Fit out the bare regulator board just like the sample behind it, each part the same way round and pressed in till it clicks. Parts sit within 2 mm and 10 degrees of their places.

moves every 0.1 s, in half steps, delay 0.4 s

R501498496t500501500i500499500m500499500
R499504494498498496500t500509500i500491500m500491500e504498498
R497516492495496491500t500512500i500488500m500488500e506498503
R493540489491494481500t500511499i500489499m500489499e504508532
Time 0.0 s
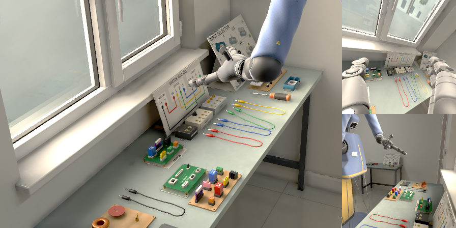C528 R531676661455530584576465554152t500408677i515590678m485590678e604554621

R490570485484490472500t500508499i500490499m500490499e499524567
R488594483482486468500t500506500i500489500m500489500e489538584
R486606482482484468500t500506500i500495500m500495500e477548588
R488612481482484470500t500506500i500495500m500495500e469558585
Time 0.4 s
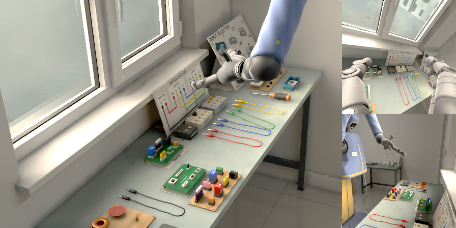C528 R530680659455536582572461557135t500420677i515578678m485578678e604553622

R488612481482486472500t500499500i500497500m500497500e466562581
R490614483483486476500t500509502i500487501m500487501e464568579
R490614483483484478500t500503500i500499500m500499500e464572577
R492614485483484480500t500504500i500498500m500498500e465576575
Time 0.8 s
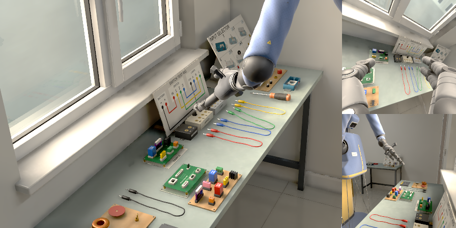C528 R527703656458556572556454569118t500428677i515569678m485569678e599563637

R492614487483484480500t500499499i500505500m500505500e467582573
R493610489486486482500i500503500m500503500e469582569
R493600489486488484500e478590579
R494580489488488487500e491590584
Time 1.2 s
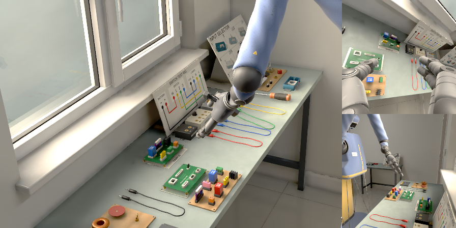C528 R525728653462570561541454579108t500433677i515563678m485563678e590577650

R497554492491492493500e503582582
R499528496496496497500e508560561
R501510496
hold
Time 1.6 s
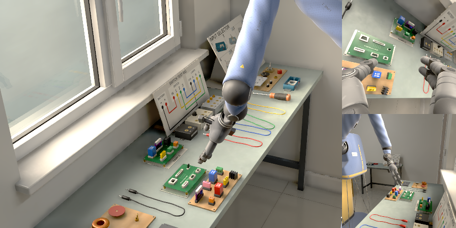C528 R523750651466579551528457586111t500432677i515566678m485566678e584594664

hold
hold
hold
hold
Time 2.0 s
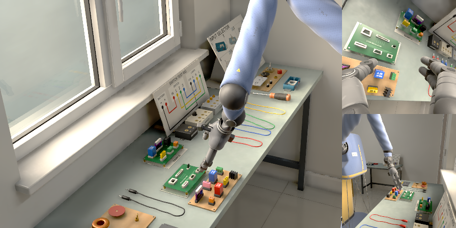C528 R523754651467581548526459587111t500432677i515566678m485566678e584601670

R501494496
hold
hold
hold
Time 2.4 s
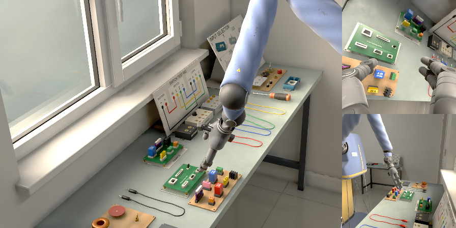C528 R523754651467581548526459587111t500432677i515566678m485566678e584601670

R501498494500496498500t500506500i500497500m500497500e507514519
R501498490497494494500t500514500i500489500m500489500e512526531
R502498482497490490500t500512500e518536544
R503496473496486486500i500489500m500489500e521544550
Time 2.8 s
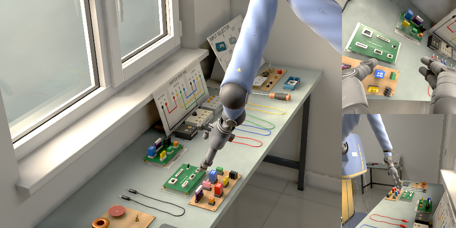C528 R523753651467581548526459587111t500432677i515566678m485566678e584601670

R504496467494484485500t500503500i500489500m500489500e518546546
R503496463494484485500t500503500i500488500m500488500e512530533
R503498459494482485500t500505500i500488500m500488500e509514519
R503498459492482485500t500510500i500488500m500488500e507506509
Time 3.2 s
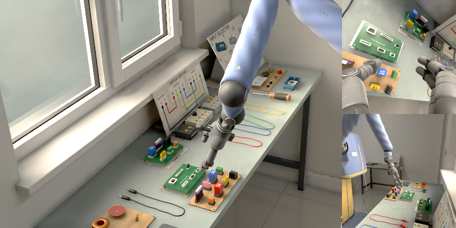C528 R523753647469584544517459590088t500445677i515555678m485555678e587606677

R503498461492482485500t500511500i500488500m500488500
R503498461492482487500t500512500i500487500m500487500
R505500461492482487500t500512500i500487500m500487500
R505500461492482487500t500513500i500488500m500488500
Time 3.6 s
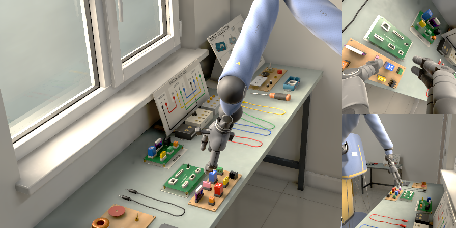C528 R524753641473589538503462592072t500449677i515543678m485543678e588610681

R505500461490482485500t500513500i500494500m500494500
R503500461490480487500t500502499i500498499m500498499
R503502461490480487500t500508498i500492498m500492498
R503504461490480487500t500504500i500499500m500499500
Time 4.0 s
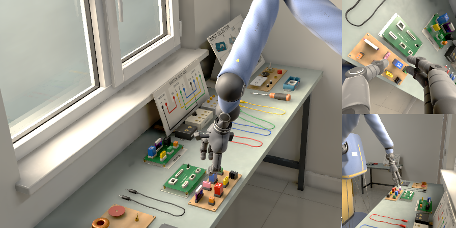C528 R524754632478593529485468594037t500466677i515525679m485525679e588610681

R503504461491480489500t500508498i500495498m500495498
R503504463491480489500t500517494i500488496m500488496
R505506461491480489500t500501501i500502501m500502501e497512504
R503508463489482489500e497514504
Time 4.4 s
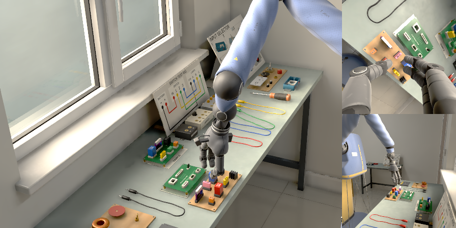C528 R525755624484597519469476592022t500475676i515519677m485519677e588612682

R503512463489482491500
R504514465489482491500
R504518467493486493500
R502520471495490495500t500499500
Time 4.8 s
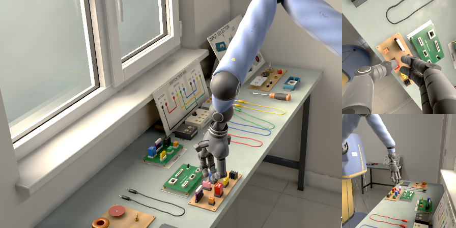C528 R526757616489599511455485588015t500480676i515518677m485518677e587613681

R503522475496494499500
R504522483
R503518492
R501510496
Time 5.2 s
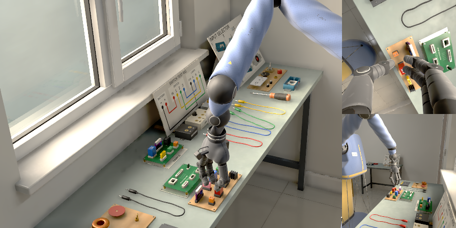C528 R527760610493600505446492584021t500478677i515521678m485521678e585616681

hold
hold
hold
R502506500
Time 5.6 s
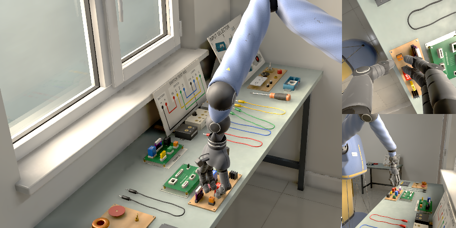C528 R527765608494600503444494583022t500477677i515521678m485521678e581621681

R502514500
R500522500
R500524500
R502522500500498500500e492516499
R502518498
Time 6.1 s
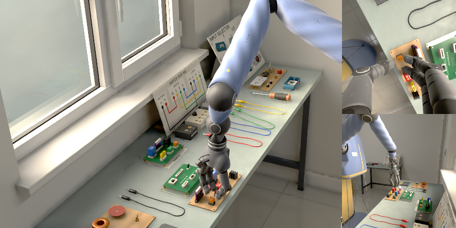C528 R527767608493600503444494583022t500477677i515521678m485521678e581622682

hold
hold
hold
hold
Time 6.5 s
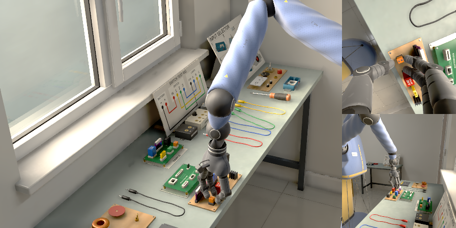C528 R527772608494600503444494582022t500477677i515521678m485521678e579625681

Rt500505500i500495500m500495500
hold
Rt500505500i500494500m500494500
Rt500505500i500499500m500494500
Rt500505500m500494500
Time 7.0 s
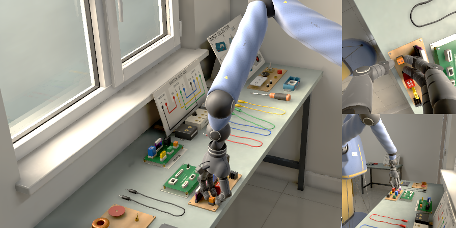C528 R527772608494600503444494582020t500478677i515520678m485520678e579625681

Rt500505500m500494500
Rt500500499m500494499
Rt500505498i500493498m500496498
Rt500516492i500484494m500489494
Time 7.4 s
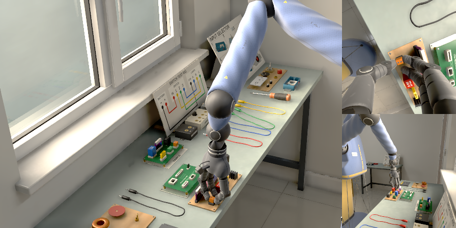C528 R527772608493600503444494582009t500484677i515518679m485513679e579625681

Rt500527486i500477490m500482491
Rt500527485i500474488m500483491
Ri500473487
Rt500524487i500472487
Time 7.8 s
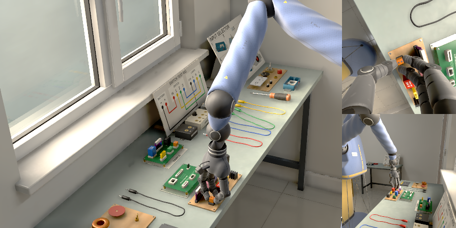C528 R527772608494600503444494582002t500487676i515518679m485506676e579625681

Rm500489494
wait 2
R500488498
R500478500502502500500
R499458506502506500500
R496446515500512498500
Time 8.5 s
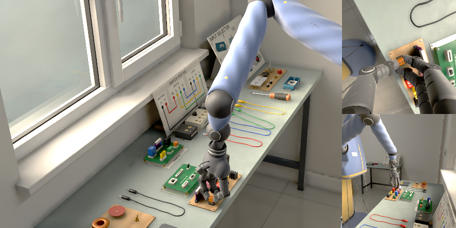C528 R527772608493600503444494582000t500490675i515518679m485500673e579625681

R489448540500536498500
R482462565500562498500e538492527
R474478578499586496500e532504528
R475488584501600496500e524516527
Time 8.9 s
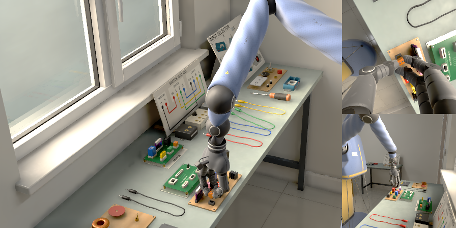C528 R526765610494600503447494585000t500490675i515518679m485500673e583620682

R475496584504604498500e517524524
R475498584508606497500e511526521
R476502582508604499500e506530517
R476508580510600499500t500523488i500471486e502532516
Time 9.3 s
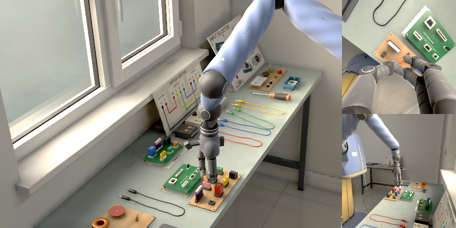C528 R522760626499600505501495600000t500490675i515518679m485500673e590620688

R481520569510580501500e496536513
R485530552508558501500e491536509
R493530527504532501500
R497520508
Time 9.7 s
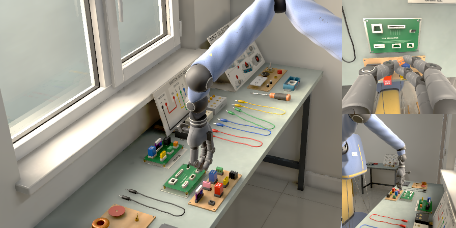C528 R517761644505600507569491572000t500490675i515518679m485500673e592626692

R502510498
hold
R499498496502500500500
hold
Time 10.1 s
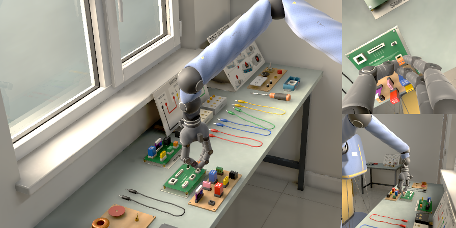C528 R515767651507599508587490549000t500490675i515518679m485500673e591631694

hold
hold
R500498498498500498500
R500498498498500496500
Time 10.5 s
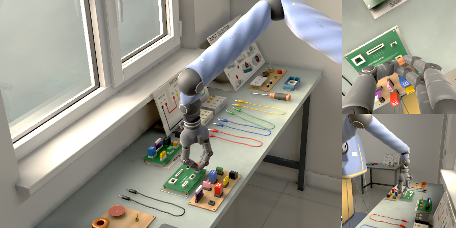C528 R515767651507599509586489549000t500490675i515518679m485500673e590631693

R498502498
R499504496500500498500
R501506496
R502506498i500470485
R502508498
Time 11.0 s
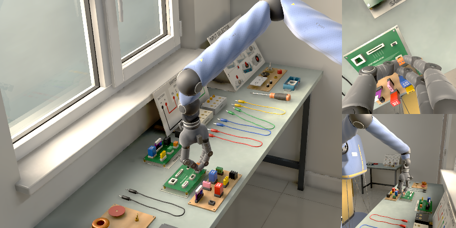C528 R515767651509599508586488549000t500490675i515518679m485500673e590632693

R502510498
R502512498
R502514498
hold
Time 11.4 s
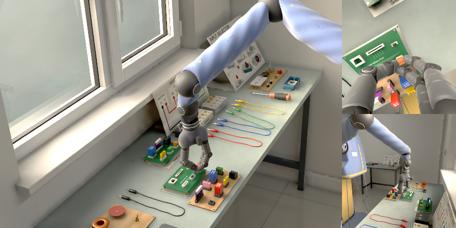C528 R514769651510599508586488549000t500490675i515518679m485500673e589633693

Rt500522489
hold
hold
R502498498
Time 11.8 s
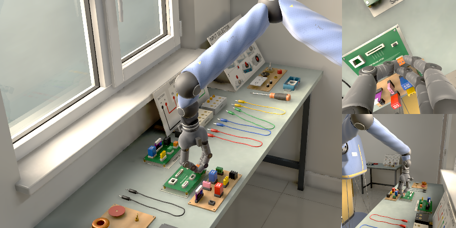C528 R514770651510599508586488549000t500490675i515518678m485500673e588634693

hold
hold
hold
R502496498
hold
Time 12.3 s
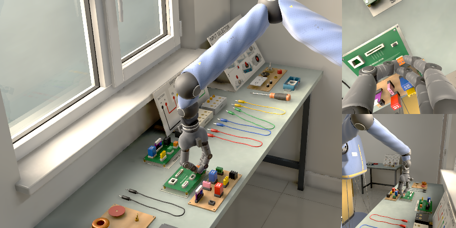C528 R514770651510599508586488549000t500490675i515518678m485500673e589634693

hold
Rm500490494
R500498498t500515492i500478490m500493496
R502502498t500504498i500493498m500499499
R502504498t500498500i500501500m500502500
Rt500496500i500502500m500503500
Rt500495500i500503500m500504500
Rt500495500i500504500m500507501
Rt500494501m500513503
Rt500493502i500501500m500513504
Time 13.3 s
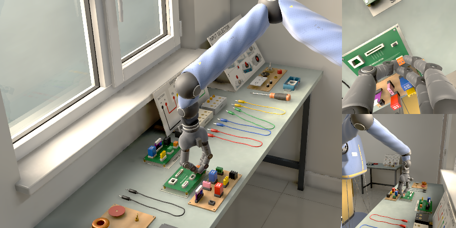C528 R514770651510599508586488549000t500488675i515520679m485501673e589634693

Rt500493502i500498499m500510503
R499496496t500492503i500496500m500506502
R498494496i500496500
R498492496t500492503
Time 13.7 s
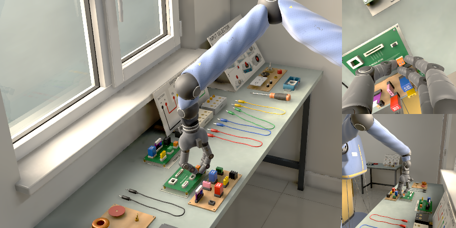C528 R515771651510599508586488549011t500484675i515524679m485511675e589634693

R497490494t500492503
R497482494t500492503
R499468492t500492502
R503446490t500492502
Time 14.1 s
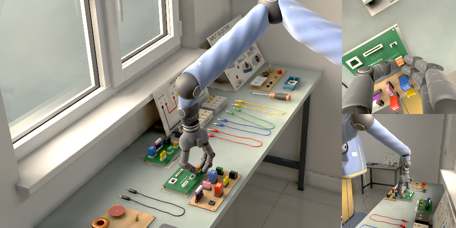C528 R515771652510599508586488549015t500482676i515520678m485519678e589634693

R516434486500508502500t500497500
R542442468501528508500t500503499
R569462453502548512500t500505498e552490530
R578484448502564514500t500505499e551504534
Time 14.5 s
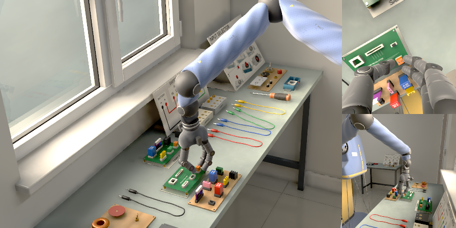C528 R515767651510599508586488549021t500475678i515520678m485519678e590631693

R572496446500572514500e547520536
R566510451498578516500e543530535
R557522458496582517500e539536533
R544528468494572515500e530538528
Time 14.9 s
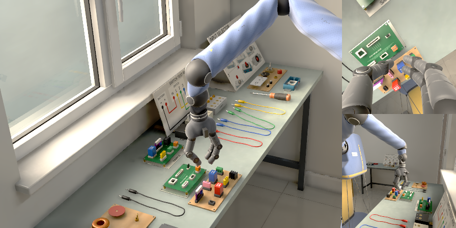C528 R524757644505600507596494527019t500477677i515519678m485519678e600627698

R526528481493554511500
R511520491495534507500
hold
hold
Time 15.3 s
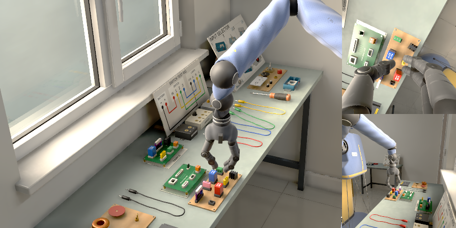C528 R537760635496600505596506471017t500479677i515519678m485519678e607633704

hold
R502498498
hold
hold
